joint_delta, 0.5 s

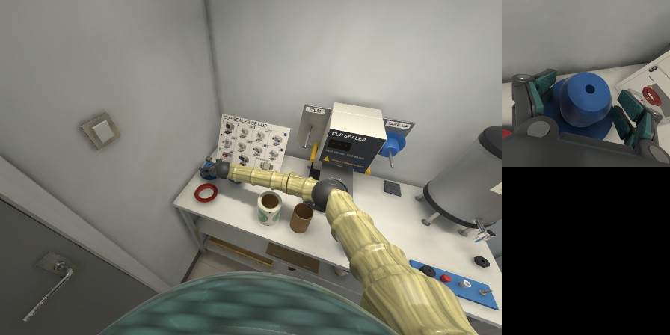R joints 63 6 88 71 24 33 53, 880 306 55, 61 54 -57, 67 -74 0, 100. Torso joints 772. Base. Camera 131 6 842, 70 5 -72, 7 -100 0

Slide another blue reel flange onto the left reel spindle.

R500500500500500499500463
